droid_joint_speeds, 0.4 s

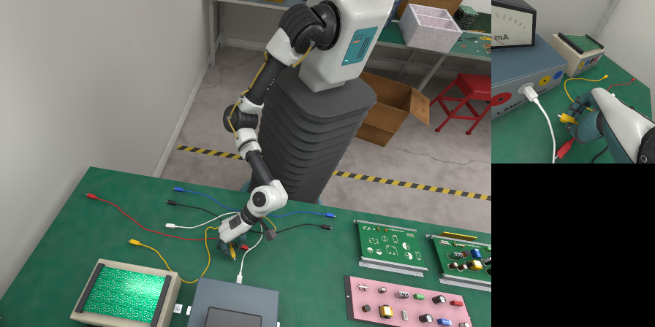R joints -9 27 92 -12 -81 112, 332 -507 48, 22 -4 -98, -18 -98 0, 8, tips 15 36 123, 24 59 125, 7 59 125, -10 41 57, -21 40 52. Torso joints 417. Base. Camera 588 -650 870, -53 32 -78, 42 90 8

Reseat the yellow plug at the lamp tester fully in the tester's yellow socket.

[0.07, 0.17, 0.23, 0.45, -0.60, 0.43, 1.00, 0.000, -0.006, 0.002, 0.000, 0.003, 0.001, 0.000, 0.003, 0.000, -0.002, 0.004, -0.004, -0.001, 0.002, -0.002, 0.000, 0.000, 0.000, 0.000]
